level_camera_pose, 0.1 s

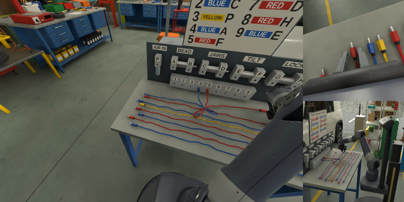R 668 514 311, 55 81 -18, -30 -1 -95, 27. Base. Camera 531, 0 73 69, 100 0 0
R667628328555581482470499405027 B500500500

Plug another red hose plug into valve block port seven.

R667629328555581482470499405000
